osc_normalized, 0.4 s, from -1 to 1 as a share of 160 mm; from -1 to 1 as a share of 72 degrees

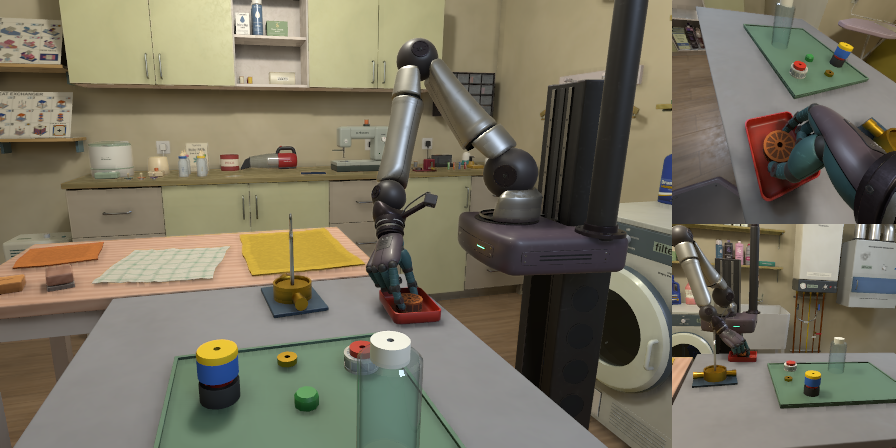R 328 139 846, -32 24 -92, 60 80 0, 34, tips 15 13 124, 15 79 126, 6 45 63, -10 41 56, -22 41 51. Base. Camera 549 941 1187, -9 -97 -22, -100 10 0

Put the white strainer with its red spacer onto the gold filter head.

[0.000, 0.000, 0.000, 0.000, 0.000, 0.000, 0.03, 0.000, -0.036, 0.000, -0.001, 0.050, 0.001, 0.000, -0.001, 0.050, 0.000, -0.009, 0.047, 0.002, -0.010, 0.038, 0.000, 0.000, 0.000]
